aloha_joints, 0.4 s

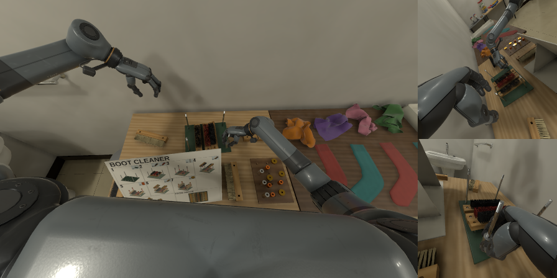R joints 18 30 -34 87 76 -60 -32, 488 -71 57, -30 26 -92, 52 85 8, 10, tips 17 33 123, 25 59 124, 6 60 124, -14 43 56. L joints 57 84 -66 84 -48 66 102, 543 281 340, 0 0 -100, -18 98 0, 44, tips 17 -16 123, 26 -77 125, 6 -77 124, -13 -40 66. Torso joints 783. Base. Head 4 60. Camera 117 5 741, 50 3 -87, 7 -100 0
[0.998, 1.459, -1.152, 1.473, -0.843, 1.157, 1.781, 0.46, 0.017, -0.016, 0.123, 0.026, -0.077, 0.125, 0.006, -0.077, 0.124, -0.013, -0.040, 0.066, 0.317, 0.523, -0.596, 1.520, 1.325, -1.050, -0.557, 0.10, 0.017, 0.033, 0.123, 0.025, 0.059, 0.124, 0.006, 0.060, 0.124, -0.014, 0.043, 0.056, 0.783, 0.000, 0.000, 0.000, 0.070, 1.048]

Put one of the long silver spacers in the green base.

[0.999, 1.458, -1.152, 1.471, -0.843, 1.158, 1.781, 0.46, 0.017, -0.016, 0.123, 0.026, -0.077, 0.125, 0.006, -0.077, 0.124, -0.013, -0.040, 0.066, 0.321, 0.518, -0.603, 1.507, 1.317, -1.045, -0.558, 0.00, 0.019, 0.057, 0.113, 0.024, 0.046, 0.119, 0.006, 0.046, 0.117, -0.013, 0.042, 0.057, 0.783, 0.000, 0.000, 0.000, 0.070, 1.048]
